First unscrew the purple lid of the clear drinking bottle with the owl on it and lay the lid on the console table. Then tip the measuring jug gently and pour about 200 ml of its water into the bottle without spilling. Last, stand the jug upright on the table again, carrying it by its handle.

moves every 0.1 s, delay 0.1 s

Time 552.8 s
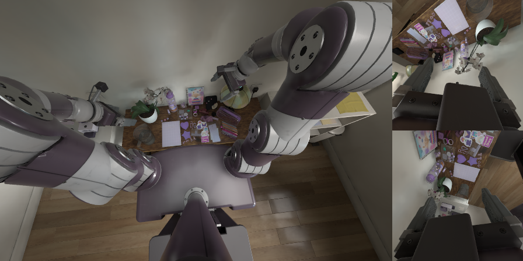C568 R523623351458590513539531413094e544529289 L423627319522590537418497557094e448529262

R500499499 L500499499
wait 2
Re500504497 Le500499500
hold
R500500500
hold
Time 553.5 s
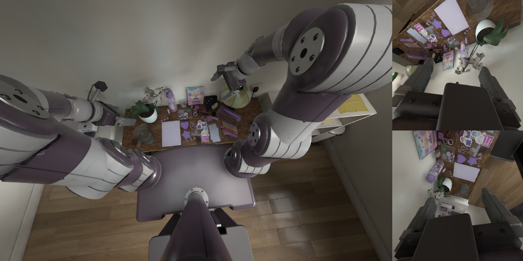C568 R523622351458590513539531413094e544529288 L423626319522590537418497557094e448528262

hold
R500500500 L501500500500501500500
R494506502504497498500 L502501501500507502500
R486513505508493494500 L503503503499515506500
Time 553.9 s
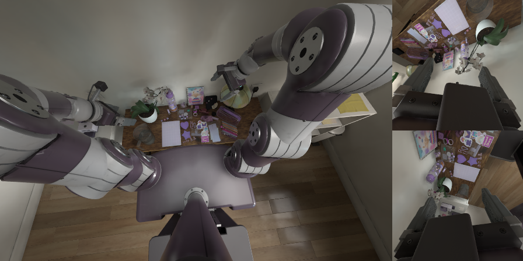C568 R522623352458590514541532414094e543530289 L423627319522591536420496560094e447528263

R476525509514487490500 L505507506499527510500
R467535512518483487500 L506510508498538513500
R462542514522481485500 L507511510498545515500
R460544516523480485500 L508511512499548515500
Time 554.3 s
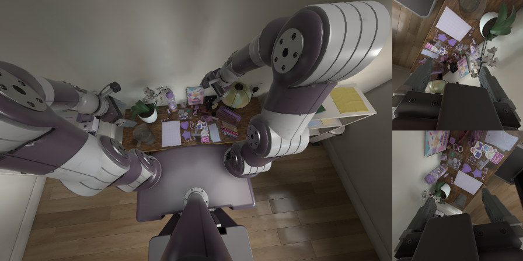C568 R509637357470591528564541435094e537532296 L425631323521595522461487591094e444528268

R461546515524480485500 L509511512499549515500
R462547514525481485500 L509511512500550515500
R462549513526481485500 L508511511501550514500
R459552513527481486500 L508511511501550513500
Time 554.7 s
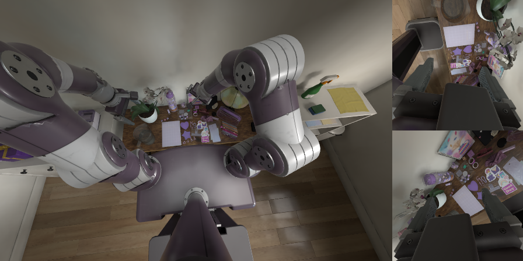C568 R494655363478584549585541467094e528552297 L429636328511599510534487593094e442530277

R458554514528482487500 L508511514502550513500
R460550514526485488500e445545535 L508511517504550513500e502501509
R462547513525487489500 L508512518507549514500
R455553514526486490500 L507511519511548514500
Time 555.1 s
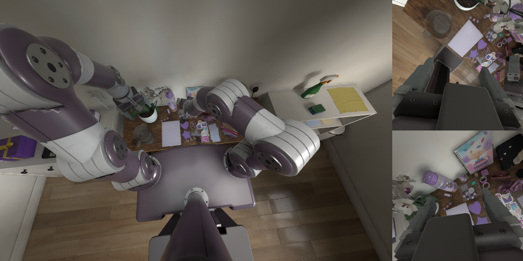C568 R479676370481567572596529498094e511575305 L432641335498599511589497545094e443532283

R457555511526487490500 L507511520516546514500
R466546509524490491500 L508508518518543515500
R479532504517494494500 L507504511514530511500
R490518501510497497500 L506501506509517507500
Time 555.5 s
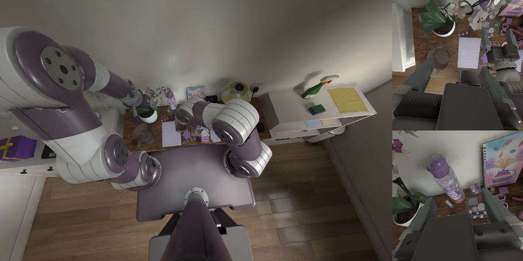C568 R465695374478545587598513518094e497605308 L435645342493594535599511488094e446532283

R494510501506498498500 L504501504506510505500
R494509501505498498500 L504501504505509505500
R494510501504498498500 L503501504505508505500
R494509501505499499500 L503501503505508505500
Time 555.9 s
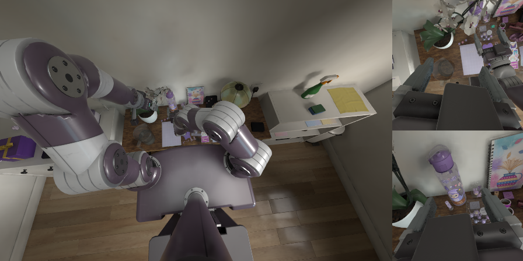C568 R462700374477539589597508521094e494613308 L436646344493590543595519476094e446536280

R495509501505499499500 L503501502504509505500
R495509501505499498500 L504502502504510504500
R495509502504499498500 L505502504504510504500
R493511502505498498500 L507503509509518510500e499503509
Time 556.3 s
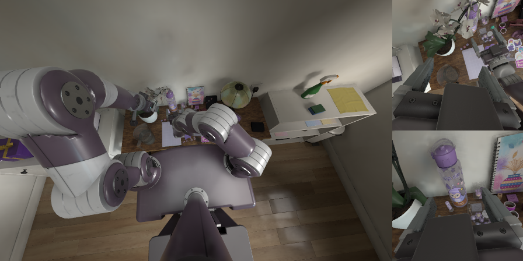C568 R459704376477533592597504522094e493621308 L437647346494587549589527464094e447540277

R491514502507498497500 L509505515515530519500e497503524
R493512501 L507508519518538528500
R497506500502499499500 L510510519516540530500
L513510519511540532500
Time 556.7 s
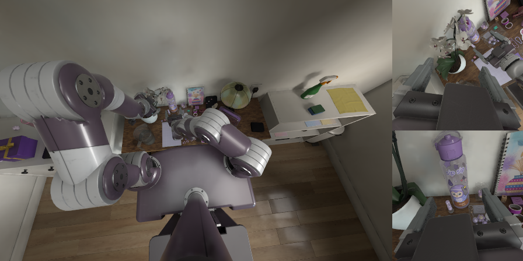C568 R456710376477528593597500524094e492630307 L441651353497572569550561438094e446545286

L514512517504538534500
L514513517499537536500
L514514517497537537500
L514514518496538536500
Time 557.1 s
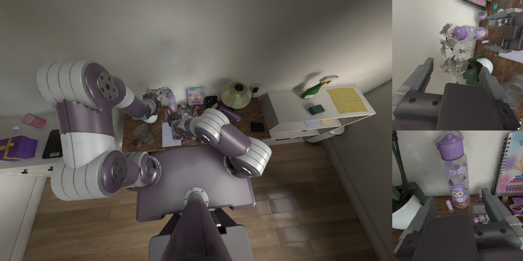C568 R456710376476528593597500525094e492630307 L446656361500570571477569431094e447551294

L514514517496538535500
L513514516496538534500
L513513515496536531500
L510510512497530525500
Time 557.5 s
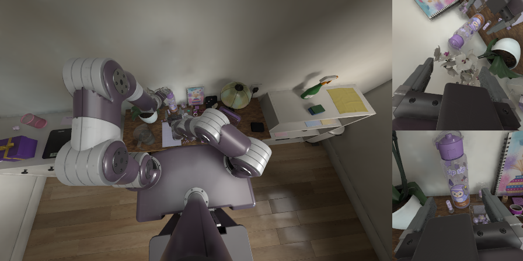C568 R456710376476528593597500525094e492630307 L451663369502575566418539457094e450555302

L508506508498521517500
L504502503499511509500
L502500500500504504500
hold
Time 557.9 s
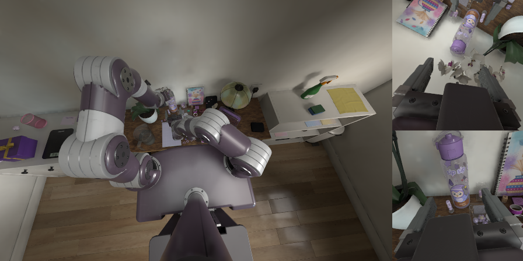C568 R456710376476528593597500525094e492630307 L453665371502577564406524475094e451557304

hold
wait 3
R502498498 L502498498
hold
L502498499
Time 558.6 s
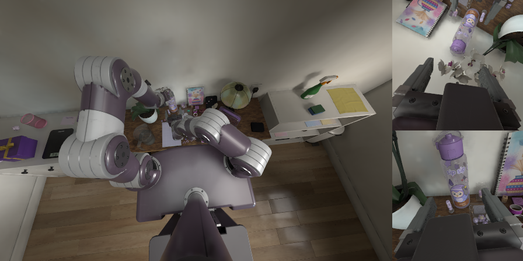C568 R456710376476528593597500525094e492630306 L453665371502577564406524474094e451557304

hold
hold
R501498504500499500500
R501497509499497500500
R499497517498494500500
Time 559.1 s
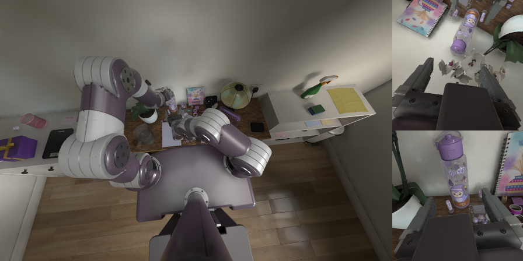C568 R457709377475528593597500526094e493629308 L453664371502577564406524474094e451557304

R498499524498493500500
R495502530498494499500
R493506533499497499497
R490508533
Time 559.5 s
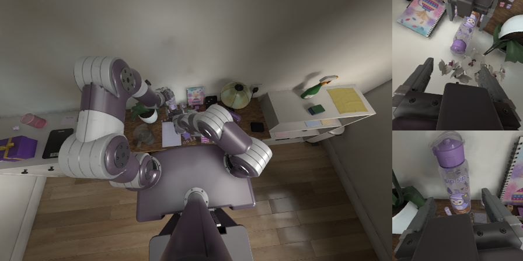C568 R455710388468531590594500534092e497632315 L453664371502577564406524474094e451557304

R490510531500499500500
R490509528
R492508524500500500497
R493505518
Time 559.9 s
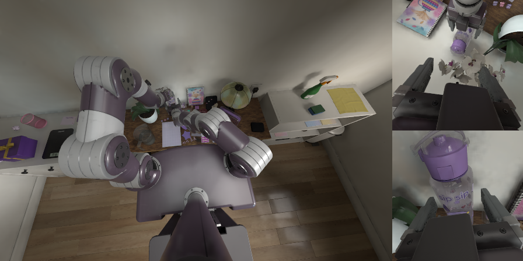C568 R450714402468531589594499534088e499643319 L453664371502577564406524474094e451557304

R496503511
R498501505
hold
R501499499
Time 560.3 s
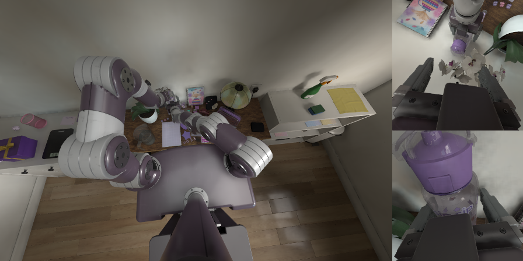C568 R448716406468531589594499534088e499647319 L453664371502577564406524474094e451557304

R501499498500500501460
R501499499500500501460
R501499499500500500460
R501499499500500500490
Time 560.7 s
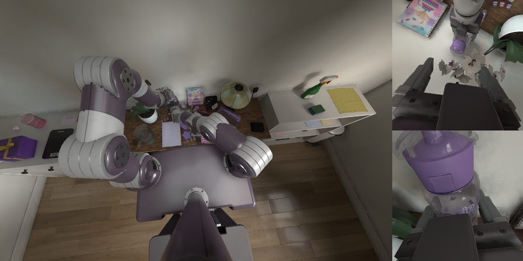C568 R449716406468531589594500534071e499647319 L453664371502577564406524474094e451557304

R501499499500500500490
R501499499500500500490
hold
hold
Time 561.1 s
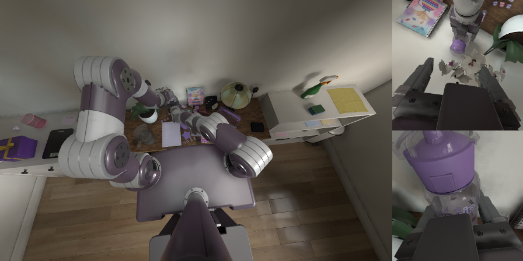C568 R449716405468531589594500534071e499647319 L453664371502577564406524474094e451557304

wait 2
R501495499
R501491498
R502484497
R506481492
R514480484
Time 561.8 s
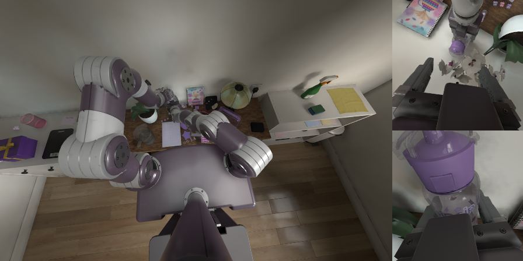C568 R449712404467531589594500534071e498639320 L453665371502577564406524474094e451557304

R522482476500499500500 L502499498
R530485469502496498500 L506500495500502500500
R535488467505491495500 L512502492499504500500
R539492467509483490500 L522504487499507500500
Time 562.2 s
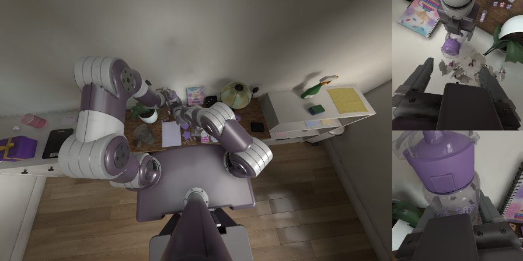C568 R459706394465531588592497538071e502625319 L454665370503577564406524476094e452557303

R540494469512475487500 L530507482498509501500
R541496469515468484500 L537508478497511501500
R541498468516465482500 L540509476497512501500
R541499467516465482500e561496513 L542510474497513500500
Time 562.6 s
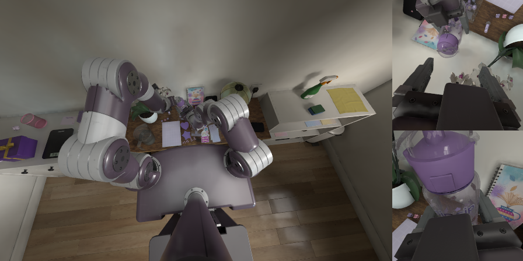C568 R475704382440526575569470566071e521621324 L466668362511579561403522488094e457557302

R537498470515468484500 L541509474498513500500
R529498477512475487500 L537508475498512500500
R520500484508483491500 L533508477497511500500
R510499492504491496500 L524506483498508500500
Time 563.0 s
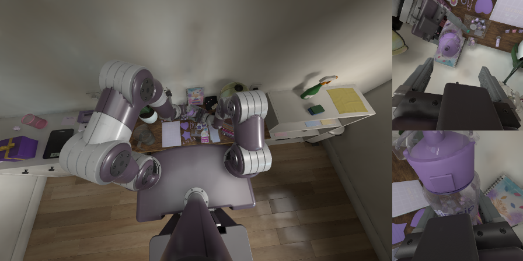C568 R488704371420530552531445578071e538620326 L482672352520581555402521504094e464559301

L516504489499506500500
R500499499 L508501494499503499500
hold
L500499499
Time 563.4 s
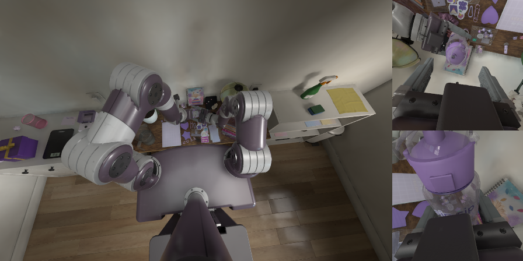C568 R490704370418530549525443578071e540620327 L488674349524582552403521510094e466559301

hold
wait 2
R499499499 L499499499
R498499499 L498500499
hold
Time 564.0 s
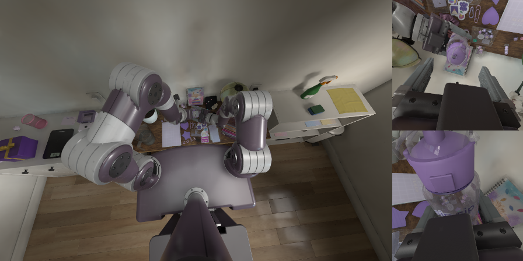C568 R490704370418530549525443578071e539620327 L488674349524582552403522510094e466560301

hold
hold
L502503500500500500496
L503508502500500500491
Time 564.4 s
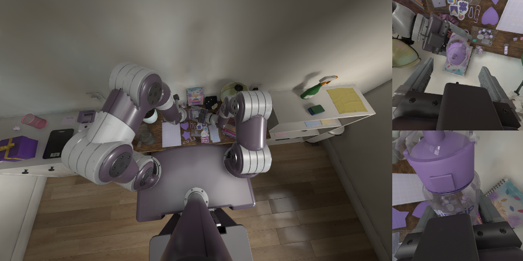C568 R490704370418530549525443578071e539620327 L488675349524582552403522510090e467560301

L505516506
L507521510500500500496
L507523512
L506521512
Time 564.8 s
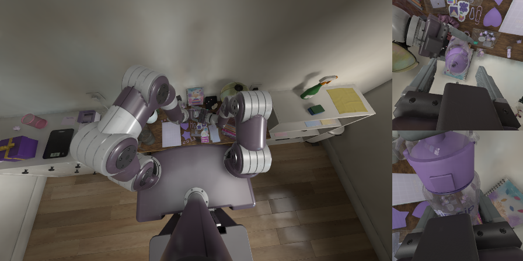C568 R490704370418530549525443578071e539620327 L491683353524582552403522510081e470568307

L504515509
L503509505
L501504502501500500500
hold
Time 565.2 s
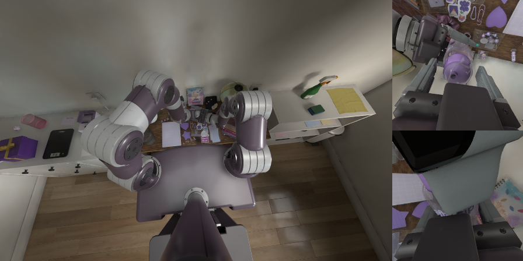C568 R490704370418530549525443578071e539620326 L492688356524582552403521510081e471573310

hold
L500499499500500500460
L500499499500500500460
L500499499500500500460
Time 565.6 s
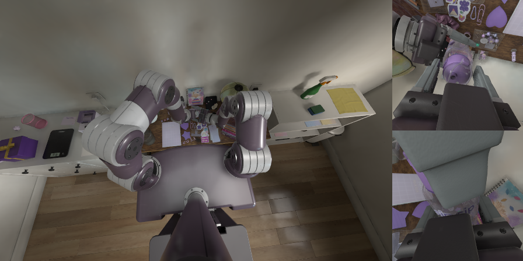C568 R490704370418530549525443578071e539620327 L492688356523582552403521510056e471573310

L500499499500500500490
L499499499500500500490
L499499499500500500490
hold
hold
L500499499
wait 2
L500499499499495496500
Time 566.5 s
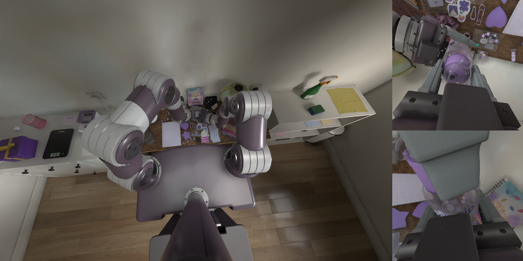C568 R490704370418530548525443578071e539620327 L492688356523582552403521510056e471573310

L500499499497488492500
L500498500494479486500
L500499499492471481500
L500499499490462476500
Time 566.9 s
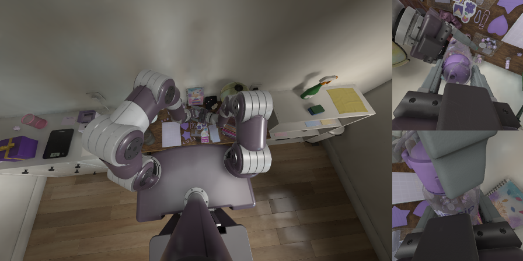C568 R490705370418531547524443579071e540619327 L492688356523582552411540478056e471573310

L500499499488456472500
L500499499487454470500
L500499499487454469500
L500499499487455469500
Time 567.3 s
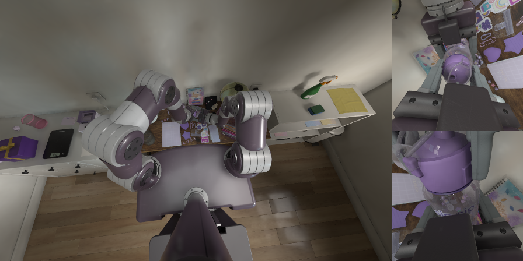C568 R490705370418530549525443578071e539620327 L492688356523582552457557430056e471573310

L500499499487455470500
L500499499487455470500
L500499499488454470500
L500499499488454470500
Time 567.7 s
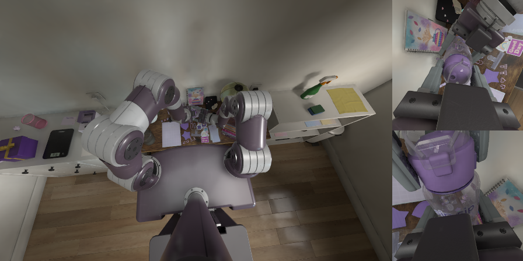C568 R490704370418530549525443578071e539620327 L492688356523582552533544416056e471573310

L500499499488454470500
L500499499488454470500
L500499499488455470500
L500499499488455470500
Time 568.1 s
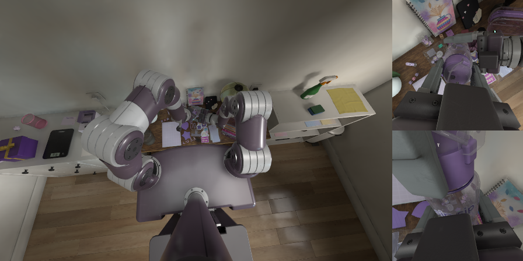C568 R490704370418530549525442578071e539620327 L492688356523582552589504454056e471572310

L500499499488454470500
L500499499488453469500
L501499499488454470500
L501499499488455470500
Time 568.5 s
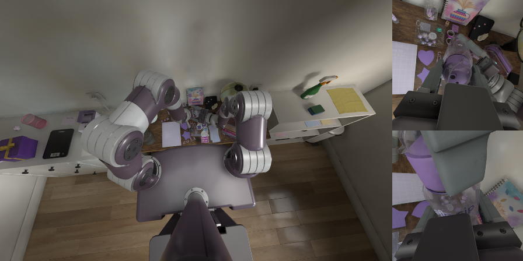C568 R490704370418530549525442578071e539620327 L492688356523583552591463520056e471572310

L500499500488454470500
L500499500488454469500
L500499499489455470500
L500498499489455470500
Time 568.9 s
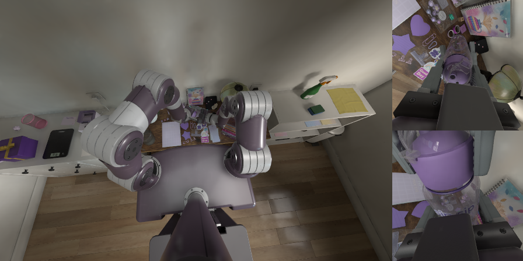C568 R490704370418530549525442578071e539620326 L492688356523583551537444574056e471572310

L501499499490457472518
L501499500494472481500
L500500499498489492500
L499499499
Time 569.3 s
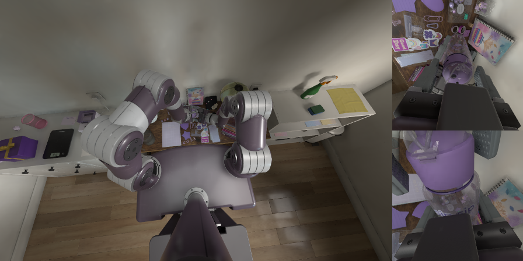C568 R490704370418530549525443578071e539620327 L492688356524582552489449585074e471572310

L499499499501503502500
L499499499506518512500
L500499499510534522500
L500499498512543528500
